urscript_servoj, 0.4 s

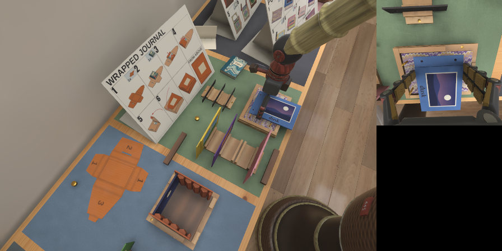R joints 17 46 23 85 -3 29 158, 601 -179 29, -6 -1 -100, 14 -99 0, 117. Torso joints 335. Base. Camera 551 351 747, 29 -34 -89, -79 -61 -3
servoj([0.2924, 0.8067, 0.3993, 1.4752, -0.0566, 0.5063, 2.7634])
rq_move(29)
set_torso([0.335])
set_base([0.000, 0.000, 0.0000])

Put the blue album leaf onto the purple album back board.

servoj([0.2861, 0.7449, 0.3936, 1.5136, -0.0631, 0.5315, 2.6592])
rq_move(43)
set_base([0.000, 0.000, -0.0001])
